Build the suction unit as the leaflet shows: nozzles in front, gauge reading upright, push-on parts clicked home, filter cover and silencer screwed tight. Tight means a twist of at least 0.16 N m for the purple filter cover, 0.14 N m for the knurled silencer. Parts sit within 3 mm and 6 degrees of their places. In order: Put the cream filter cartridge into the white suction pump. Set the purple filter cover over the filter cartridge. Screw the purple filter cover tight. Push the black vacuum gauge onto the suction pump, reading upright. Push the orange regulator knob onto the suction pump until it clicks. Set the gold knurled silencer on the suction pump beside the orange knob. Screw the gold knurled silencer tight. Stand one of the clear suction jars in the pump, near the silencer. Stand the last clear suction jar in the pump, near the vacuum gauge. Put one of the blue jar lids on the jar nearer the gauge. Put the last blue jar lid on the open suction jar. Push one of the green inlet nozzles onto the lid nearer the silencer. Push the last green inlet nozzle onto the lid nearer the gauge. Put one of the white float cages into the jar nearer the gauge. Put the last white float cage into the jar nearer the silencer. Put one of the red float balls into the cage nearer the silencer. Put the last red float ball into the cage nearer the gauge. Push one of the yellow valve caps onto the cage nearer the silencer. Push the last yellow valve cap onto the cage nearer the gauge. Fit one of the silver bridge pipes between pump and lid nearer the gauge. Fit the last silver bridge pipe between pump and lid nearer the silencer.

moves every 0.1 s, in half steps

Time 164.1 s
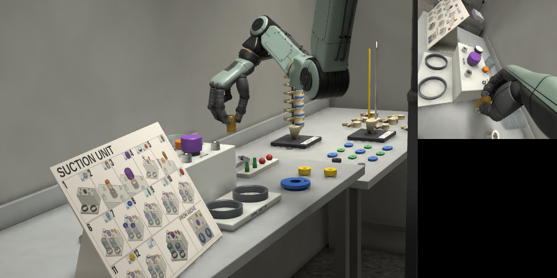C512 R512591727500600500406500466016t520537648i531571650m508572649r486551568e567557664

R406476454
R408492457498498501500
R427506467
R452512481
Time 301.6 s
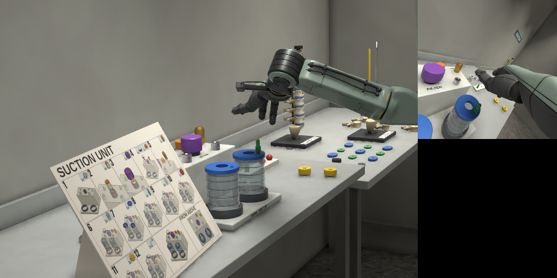C512 R529590683488594533497467594031t580595615i528657631m504633651r481598645e623570624

Rt491528473i506512489
Rt496510489i502501499m501509493r500518488
R500500500t500494506i493475519m499476515r500494505
Rt495476515i489433533m499420518r502447521
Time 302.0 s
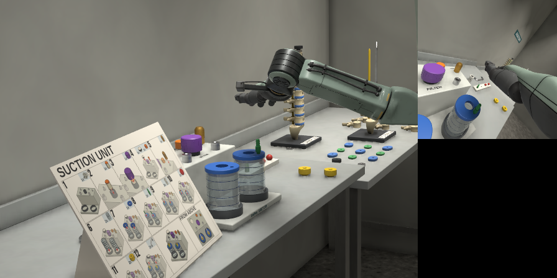C512 R529590683488594533497467594019t572618593i529652635m505660641r478660629e623570624

Rt481459516i491406524m501387479r506397497
Rt467449504i497420507m503411446r508399452
Rt465456495m503460446r506443437
Rt477472493
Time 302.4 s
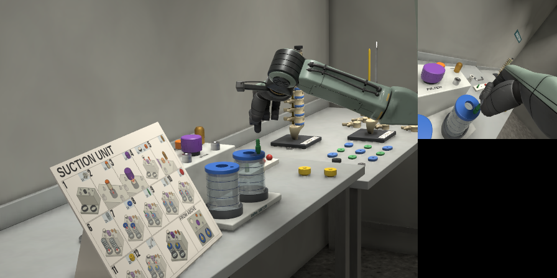C512 R529590683488594533497467594000t537560603i522562650m508553593r486549586e623570624

Rt490489496r500499487
Rt495497496i501496499m500500498
R499504498t497498497i499500500
R498512494t498499498i500498499
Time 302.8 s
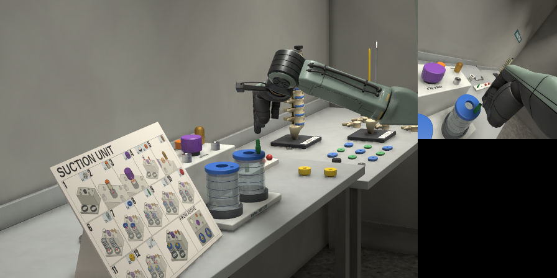C512 R529591682488594533497467594000t528553597i523560650m508552590r486548580e623570624

R499516493t498500499
R500516497
R500514500i500498500
R500510500i500497499
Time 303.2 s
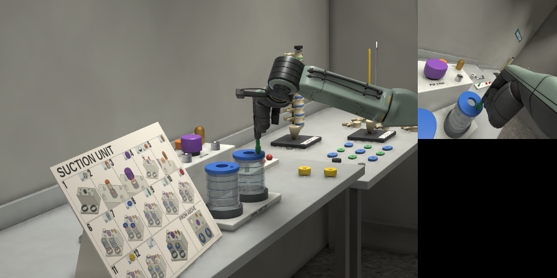C512 R529594682488594533498467594000t527553597i523557649m508552590r486548580e624570624

R500508500i500498500
R500512500
R499514498i500499500
Ri500499500
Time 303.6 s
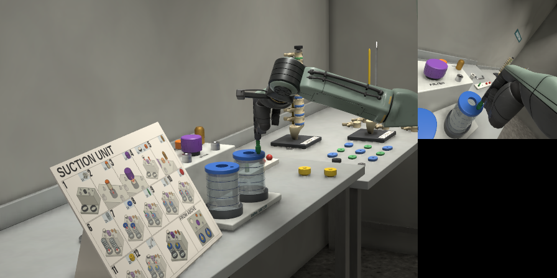C512 R529595682487593533498466594000t527553597i523559649m508552590r486548580e624570624

hold
hold
R500510500
R500512500i500497499
R499516498
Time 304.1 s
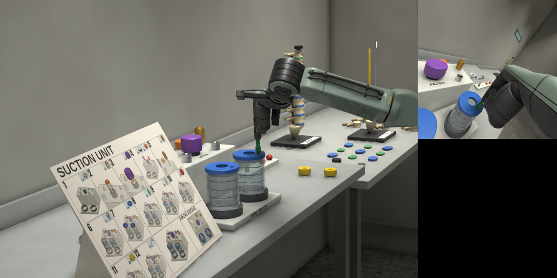C512 R529595682487593533498466594000t527553597i523559649m508552590r486548580e624570624

R499520498
R499524498i501496499
R499526498
Ri501493498
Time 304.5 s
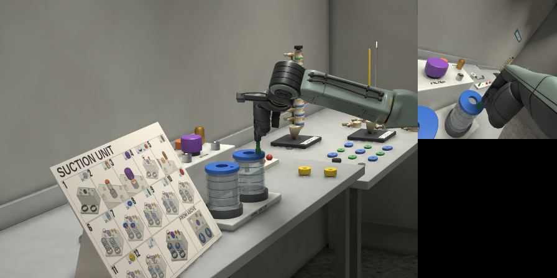C512 R529596681487593534498466594000t527553597i523560650m508552590r486548580e625570624

hold
Ri501494498
Ri501494498
hold
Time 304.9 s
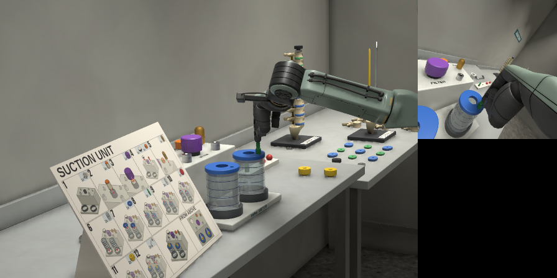C512 R529596681487593534498466594000t527553597i523558649m508552590r486548580e625570624

R500512500
R500500500
R498490501
R497480500
